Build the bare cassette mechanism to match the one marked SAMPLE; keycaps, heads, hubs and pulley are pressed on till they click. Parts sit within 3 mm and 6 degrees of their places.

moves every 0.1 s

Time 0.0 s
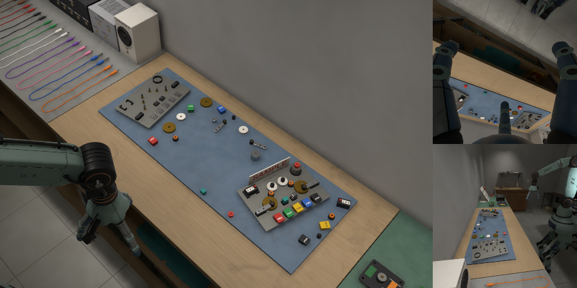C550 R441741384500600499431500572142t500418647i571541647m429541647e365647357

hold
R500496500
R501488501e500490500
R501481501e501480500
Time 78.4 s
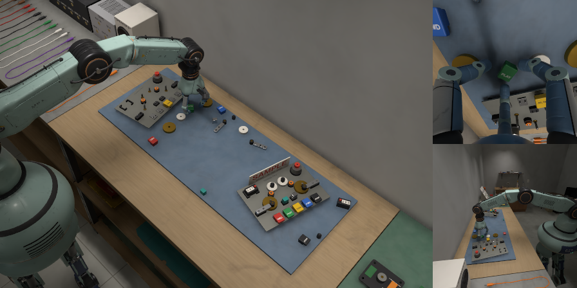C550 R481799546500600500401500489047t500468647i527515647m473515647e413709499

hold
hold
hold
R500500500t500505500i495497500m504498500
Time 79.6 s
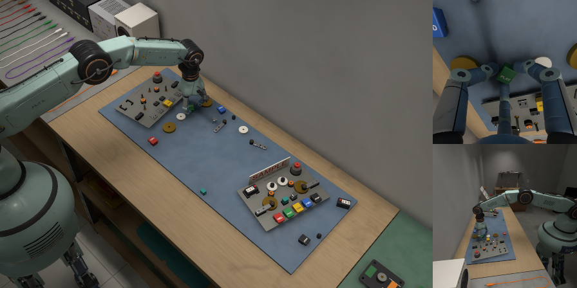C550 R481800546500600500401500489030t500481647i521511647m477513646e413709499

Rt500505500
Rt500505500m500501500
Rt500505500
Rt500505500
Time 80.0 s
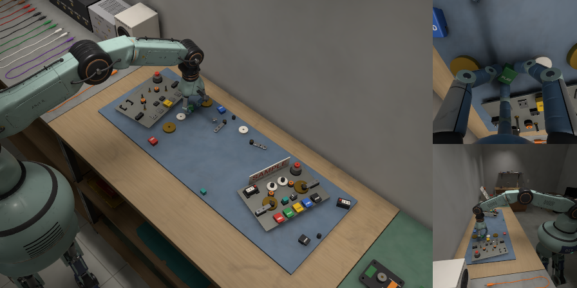C550 R481800546500600500401500489027t500487647i521512647m476514646e413709499

Rt500503500
Rt500503498i494497498m505496498
Rt500506496i489494495m510493496
Rt500509494i486492493m514491494
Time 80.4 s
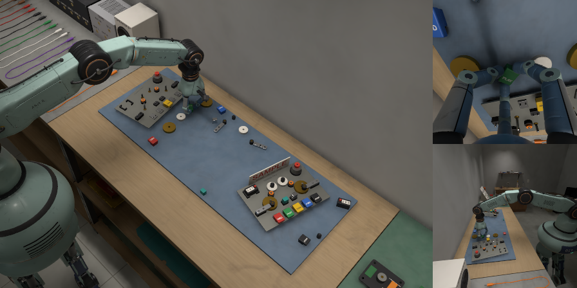C550 R481800546500600500401500489023t500490646i519511646m477512646e413709499

Ri487493494m513493495
R500496500m513494495
R500489500500501500500t500507497
R497480499500513500500
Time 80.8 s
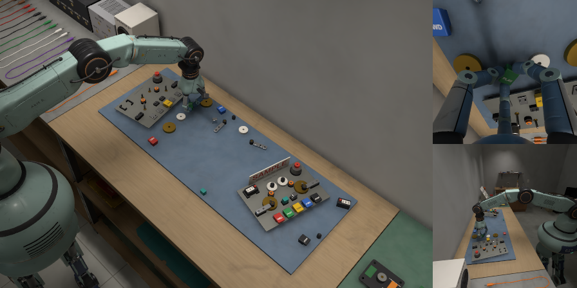C550 R481798546500600500401501489022t500491645i519510646m478512646e413708499

R492473498500531500500
R487473497501544500500
R482480496501549500500
R480487495501549501500
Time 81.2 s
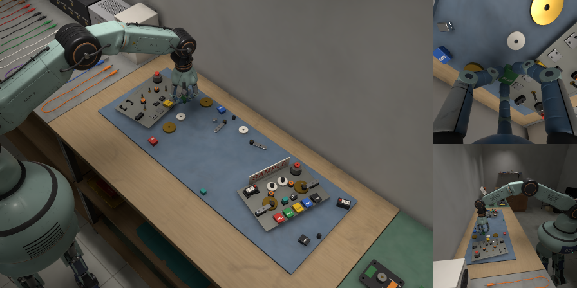C550 R474787544502600501416501554022t500490645i519510646m478512646e408695497

R479492494501549501500
R478496494501549501500
R478499494502549501500
R478500494502549501500
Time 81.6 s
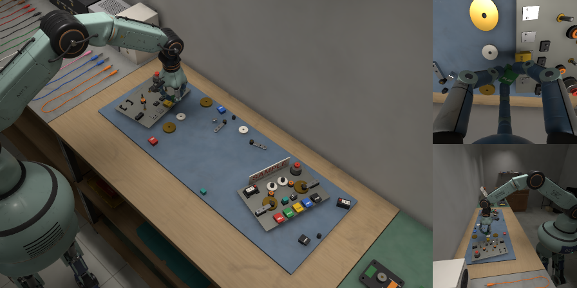C550 R465786542502600503474498597022t500490645i519510646m478512646e402683496

R477500494502550501500
R476502494502549502500
R474508493502549502500
R479513494501540502500
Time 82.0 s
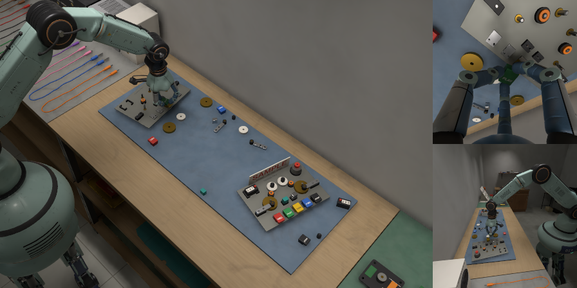C550 R454788539503600504545495589022t500490645i519510646m478512646e396675495

R490517497501523501500
R497515499500510501500
R500508500500503500500
hold
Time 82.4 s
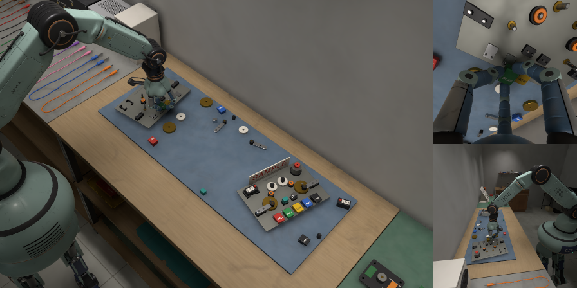C550 R453793538503600504558495581022t500490645i519510646m478512646e396676496

Rm514494495
hold
R500500500
R499501499
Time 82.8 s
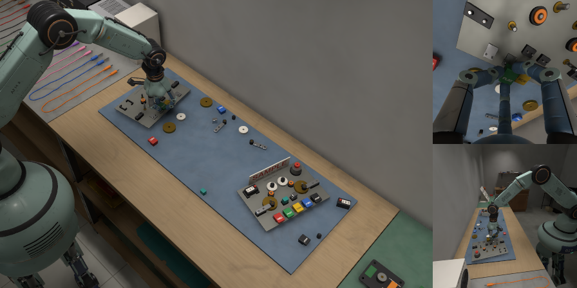C550 R453793538503600504558495582022t500490645i519510646m478512646e396676496

R498503499
R497504498500499499500
R497504499
R499504500
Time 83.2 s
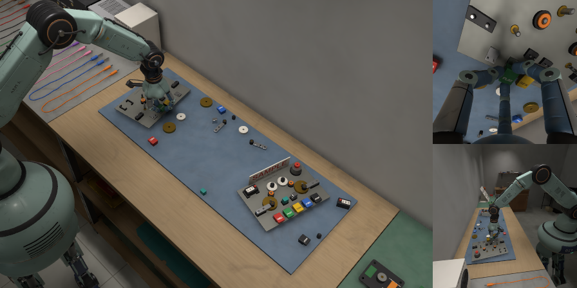C550 R452795538504600504557495582022t500490645i519510646m478512646e396676496

R500505500
R500505500
hold
hold
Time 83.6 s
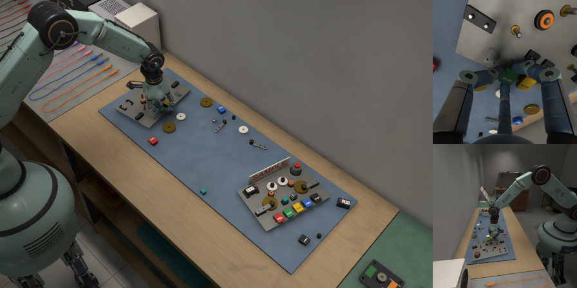C550 R452796538504600504557495582022t500490645i519510646m478512646e396677497

hold
R500502500t500511494i481490491m520490490
R500505500t500514492i478488488m523488487
R500507500
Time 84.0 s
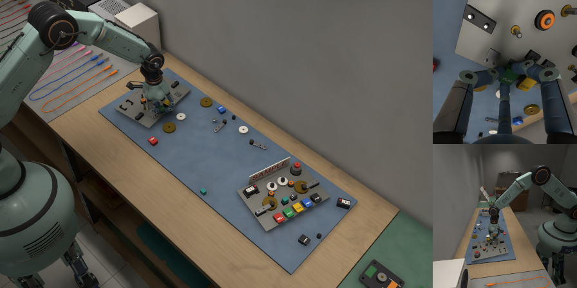C550 R452796538504600504557494582020t500491645i519509645m479512645e396677497

R500508500i478489488m523488487
R499509500
R499511500
R499514500t500514492i478489488m522488489
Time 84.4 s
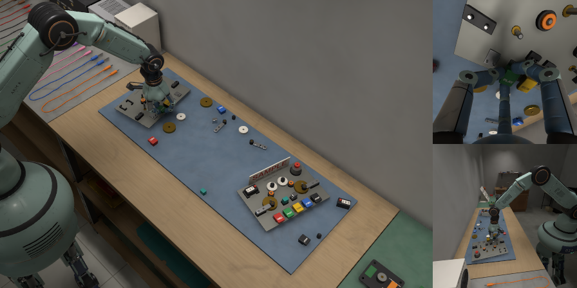C550 R452797537505600504557494582019t500492644i519509645m479511645e397678497

R500515500500500501500
R501499501
R501497502
hold
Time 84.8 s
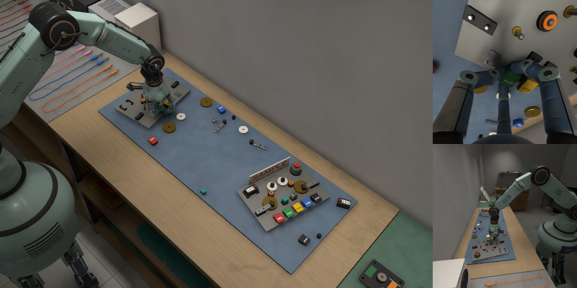C550 R452797537504600504557495582018t500493644i519507645m479510645e397678497

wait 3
Rt500507496i488495495m512495495
Rt500501500i499500500m501500500
R500500501t500498500i502501500m498501500
Rt500496500i503502500m497502500
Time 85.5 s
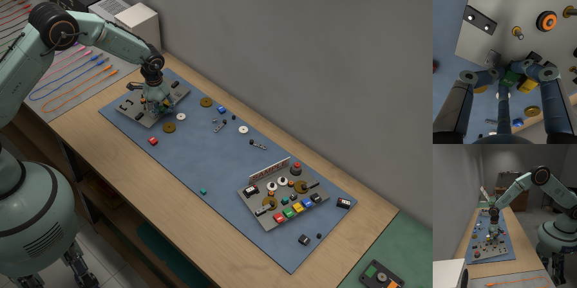C550 R451797537504600504557494582021t500491645i520508646m477510646e397678497

Rt500483501i508506500m492505500
Rt500479501i508508500m492507500
Rt500485502i504505501m495506501
Rt500486503i499502501m501502501
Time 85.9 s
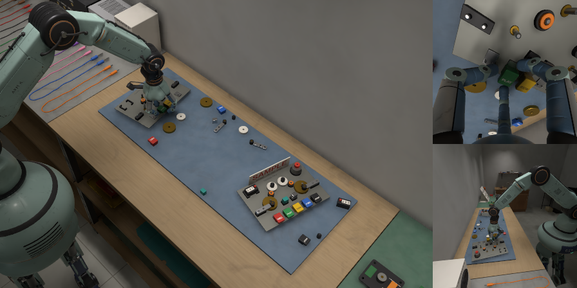C550 R452797538504600504557494582041t500480643i527514646m470516646e397678497

R499497498t500486504m505498501
R499489498t500484504m506497500
R507482497499502500500t500485504m504498500
R522475497499504501500t500499501
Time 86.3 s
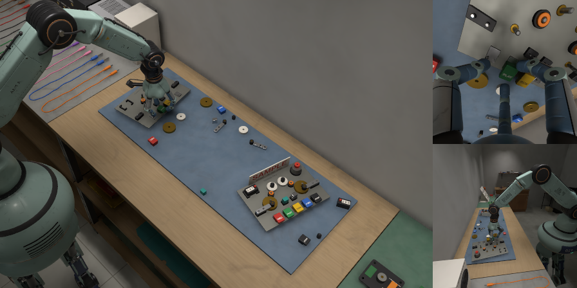C550 R453793537504600504558495581046t500465647i525514647m474515647e396676496

R536483496499507502500t500505500
R545503495498510503500t500507499
R539519495497510503500
R521523498498506501500
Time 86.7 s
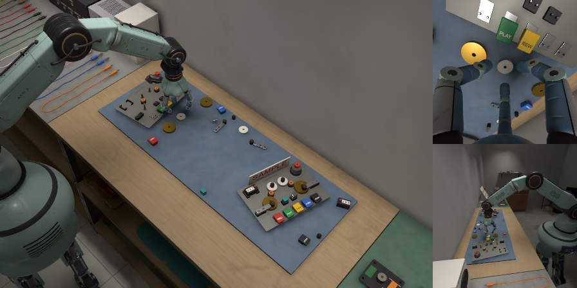C550 R469792535500600500568500574042t500470647i525514647m475514647e406686494

R507517499500503500500
R501508500
hold
hold
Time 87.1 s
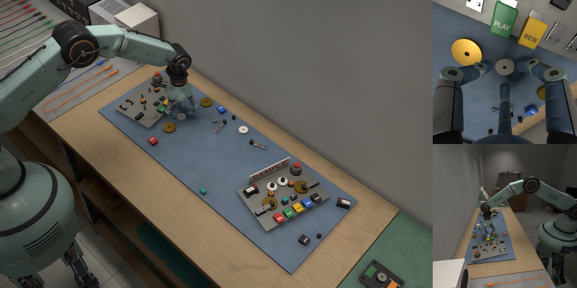C550 R471797535500600500570500572042t500471646i525514647m475514647e408690495

hold
R500501500t500499500i501501500m499501500
R500502500
R500503500
R500505500i501500500
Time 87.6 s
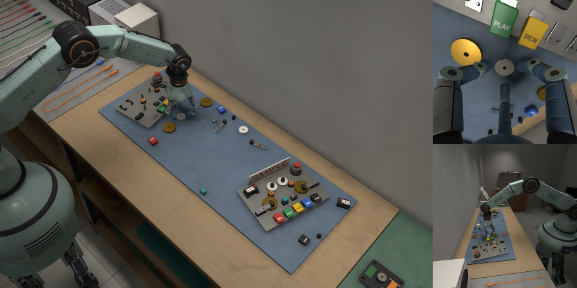C550 R471797535500600500570500572044t500470646i525515647m474515647e408691495

R500506500
R500505500
R500505500
R500506500
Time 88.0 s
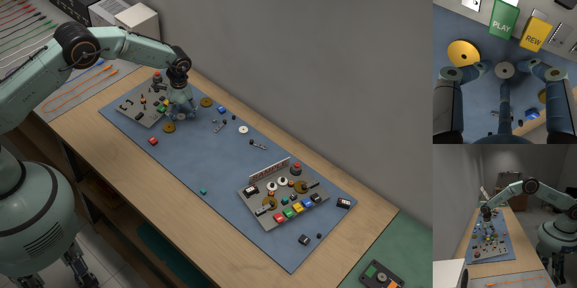C550 R471800535500600500570500572044t500470646i526515647m474515647e409692495

R500506500
R500505500
R500504500
R500504500
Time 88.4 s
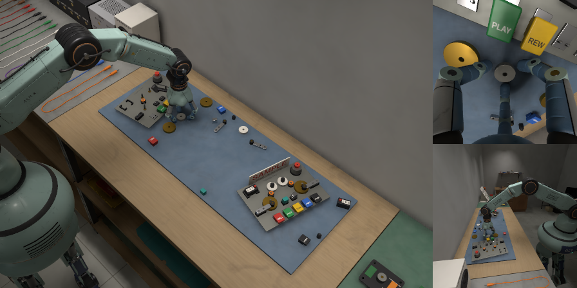C550 R471802535500600500570500572044t500470646i526515647m474515646e409693496

R500500500
hold
R500500500
hold
hold
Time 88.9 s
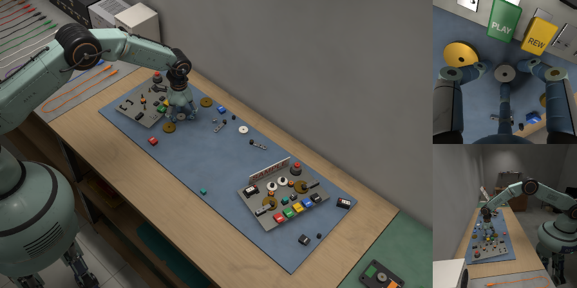C550 R471802535500600500570500572044t500470646i526515647m474515647e409693496

hold
Rt500504500i496498500m504497500
hold
Rt500505500i496498500m504497500
Rt500504500i496498500m504497500
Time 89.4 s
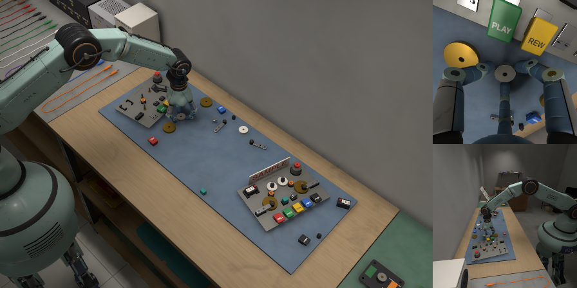C550 R471802535500600500570500572035t500475646i522513647m478513647e409693496

Rt500504500i496498500m504498500
Rt500504500i496497500m504498500
Rt500501500i499499500m501499500
Rt500503498i495497497m506497497
R500501500499499500500t500507497i491495495m510494495
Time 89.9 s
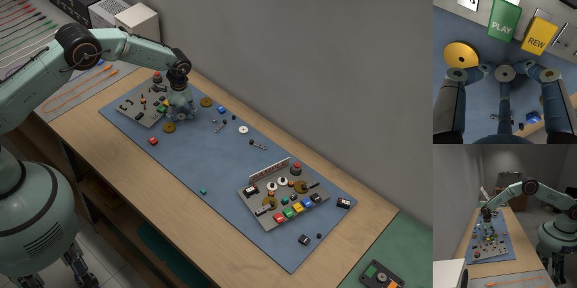C550 R471802535500600500570500572031t500477646i520511647m480511647e409693496

Ri490494495m510494495
R500499500500500500500i491495496
R500492500
R500484500t500507497
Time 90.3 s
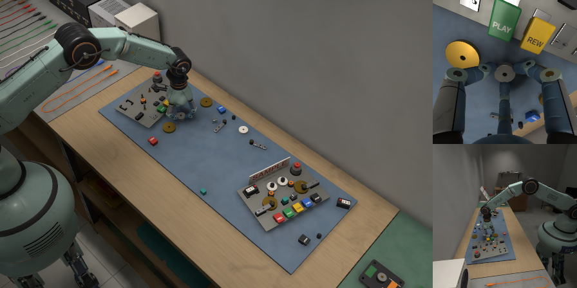C550 R471800535500600500569500572030t500477646i520511646m480511646e409693495

R496469504500496500500
R490459510500489500500
R475466524500477500500
R460483539499464500500
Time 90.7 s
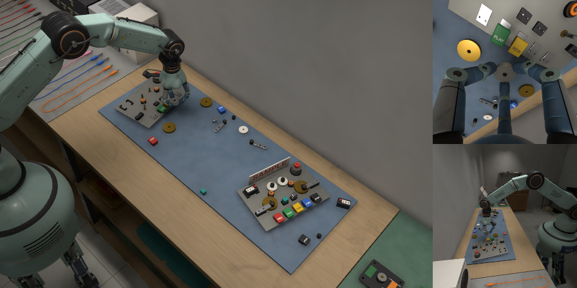C550 R463786543501600500549500587029t500477646i520511646m480511646e403684496

R453495548499456500500
R452499549500454500500
R456504543500460501500
R463509535500468501500
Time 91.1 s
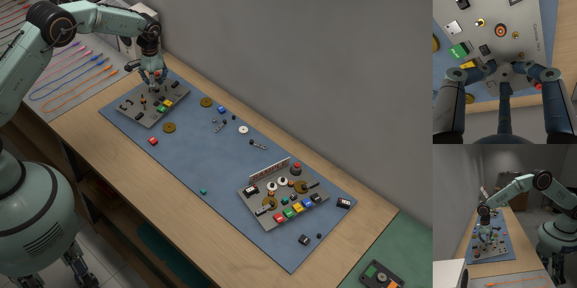C550 R443786562500600499488501599029t500477646i520511646m480511646e392683506

R476515523500479501500
R490517510500490500500
R498512503501496500500
hold
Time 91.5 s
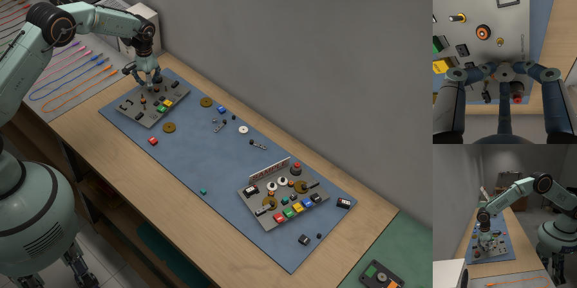C550 R439792567500600500473500596029t500477646i520511646m480511646e389686510

hold
hold
hold
R500502499
R500504499
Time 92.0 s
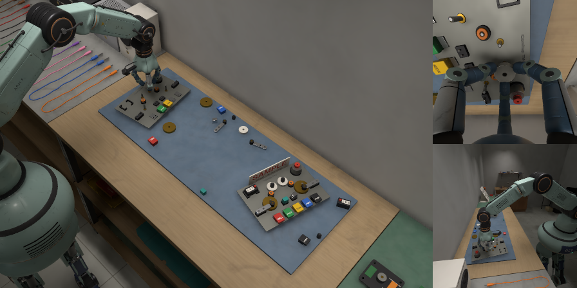C550 R439792566500600500473500596029t500477646i520511646m480511646e389686510

R500505500
R500505500
R500505500
R500505500
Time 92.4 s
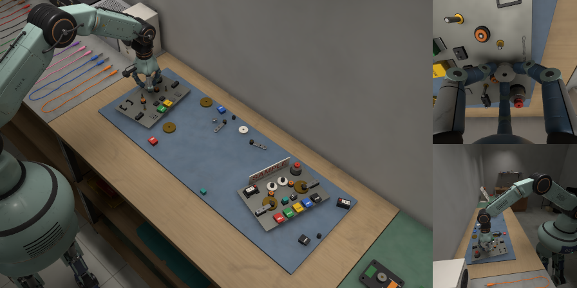C550 R439794566500600500474500596029t500477646i520511646m480511646e390687511

R500506500
R500506500
R500506500
R500505500
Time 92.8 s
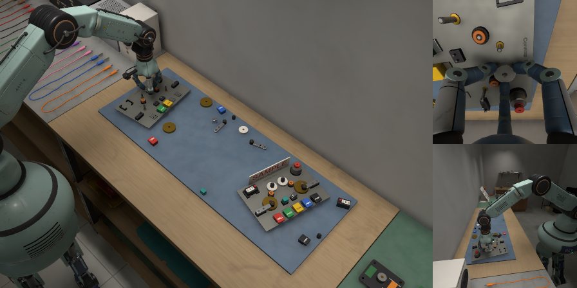C550 R439797566500600500474500596029t500477646i520511646m480511646e390689511

R500504500
R500503500
hold
hold
Rt500506498i493496497m507496497
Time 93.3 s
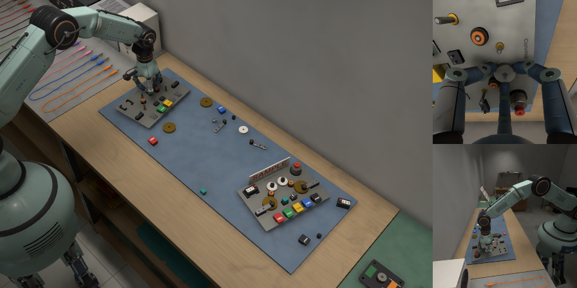C550 R439798566500600500473500596029t500477646i520511646m480511646e391689511

Rt500502499i497498499m503498499
Rt500499500i501500500m499500500
Rt500497500i503501500m497501500
R500501500t500496500i503502500m497502500
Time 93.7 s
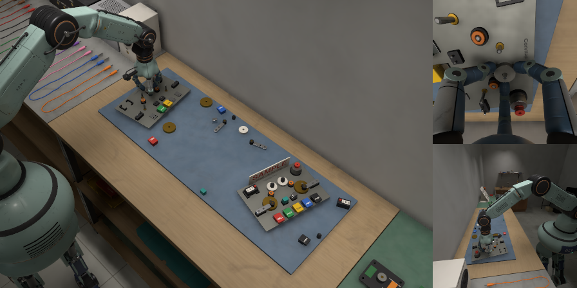C550 R439798566500600500473500596033t500476646i521512646m479512646e391689511

hold
Rm498501500
Ri502501500m499501500
R500499500t500499500m499501500
R500493500
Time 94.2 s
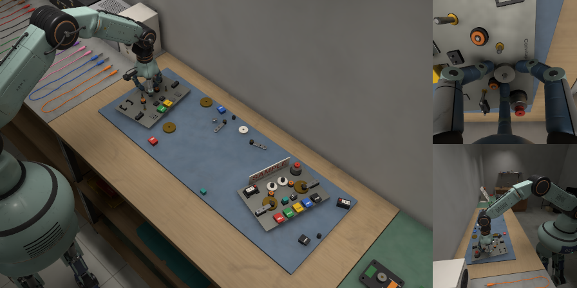C550 R439798566500600500474500596039t500472646i524514646m476514646e391689511

R501486500500502500500m499501500
R505478500500513500500
R512473500501526501500
R519478501501537501500
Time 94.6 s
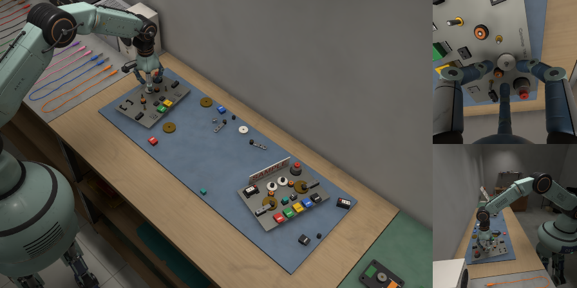C550 R442789567500600501493499600041t500472646i525514646m475514646e390686509

R524490501501543501500
R525496501502546501500
R524496501502546501500
R523495500502546501500
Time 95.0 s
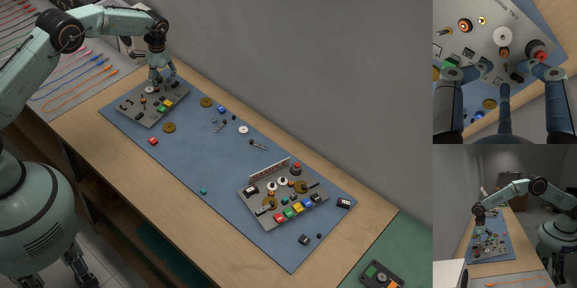C550 R452786567500600503557498582041t500472646i525514646m475514646e396691508

R522496500502547502500
R523496500502547502500
R523496501502546502500
R526495501502547503500
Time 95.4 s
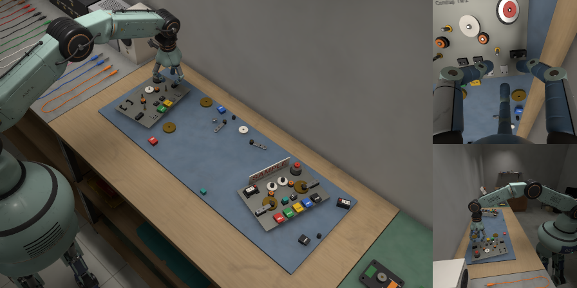C550 R462784567500600506597498525041t500472646i525514646m475514646e401697507

R527495501502545503500
R525496501501537502500
R520496501501526502500
R511498500501514501500
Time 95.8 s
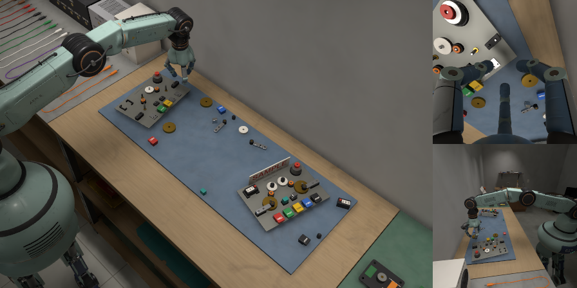C550 R472781568500600507596502471041t500472646i525514646m475514646e408711506

hold
R500500500
R500500500500500500500
hold
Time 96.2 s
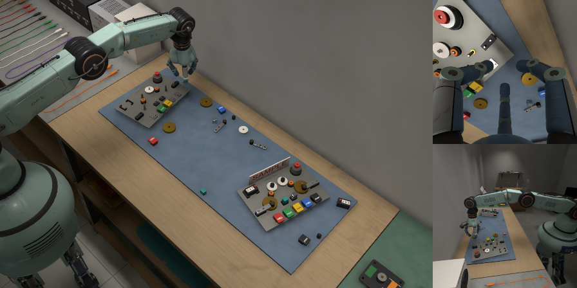C550 R473781568500600508594502467041t500472646i525514646m475514646e408712505

hold
B497500500
B492500500
B486500500
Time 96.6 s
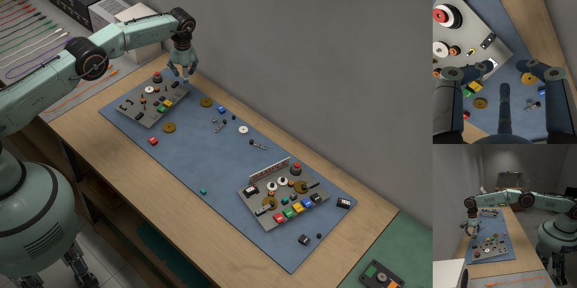C550 R474781567500600508594502467041t500472646i525514646m475514646e409712504

B479500500
B472500500
B467500500
B461500501
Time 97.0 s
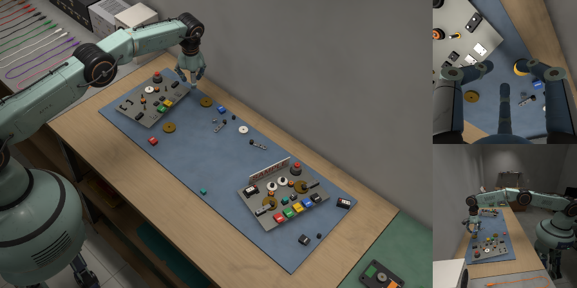C550 R481781560500600508594502467041t500472646i525514646m475514646e418712496

B456500501
B451499500
B447499500
B443500500
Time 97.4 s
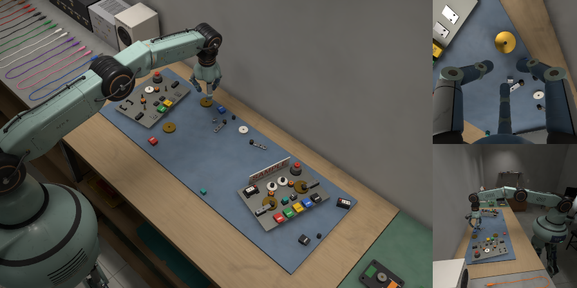C550 R497781545500600508594502467041t500472646i525514646m475514646e432712482

B439500501
B435500501
B433500501
B431500500
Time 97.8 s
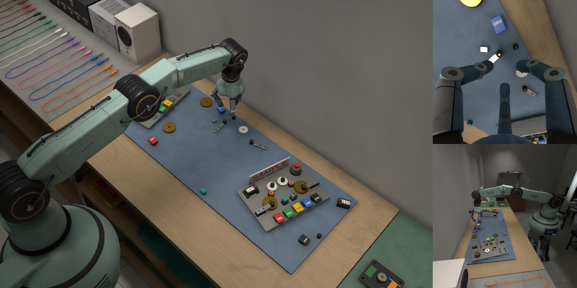C550 R517781525500600508594502467041t500472646i525514646m475514646e452712463

B430499500
B428499500
B427500501
B427500501
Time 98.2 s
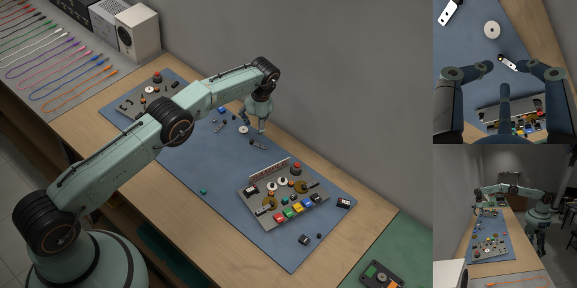C550 R539782503500600508594502467041t500472646i525514646m475514646e475712441

B428500501
B428500500
B429500500
B432499501
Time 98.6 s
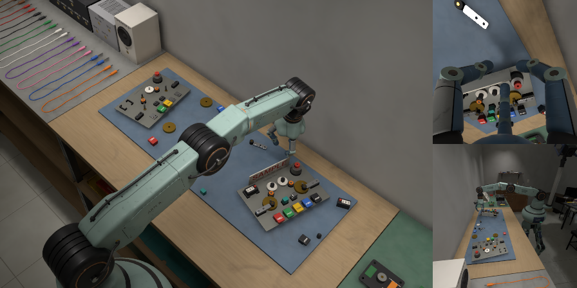C550 R562781481500600508595502467041t500472646i525514646m475514646e497712419

B436499501
B437500501
B442500500
B445500500
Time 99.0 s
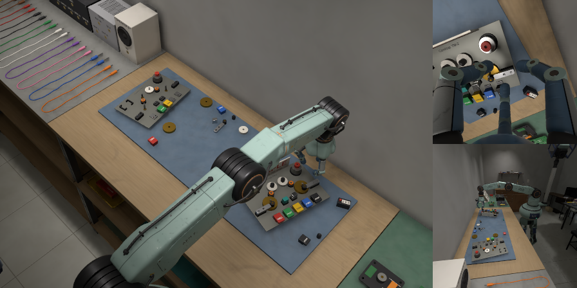C550 R581781463500600508595503468041t500472646i525514646m475514646e517712400

B450500500
R499500502 B454500501
B460499501
B465499500
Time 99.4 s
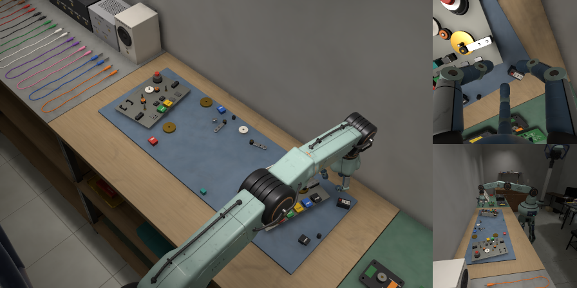C550 R596781449500600508595503468041t500472646i525514646m475514646e531712386

B471500500
B477500500
B483500500
B489500500
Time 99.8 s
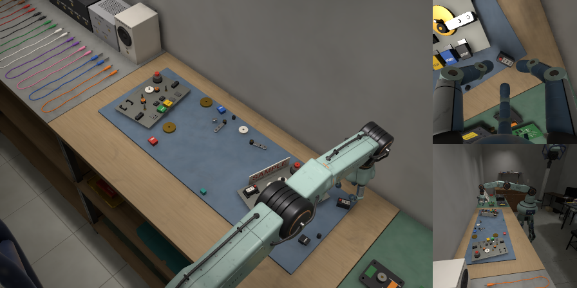C550 R603781442500600508595503468041t500472646i525514646m475514646e539712379

hold
hold
hold
R498509501t500501500i498499500m502499500
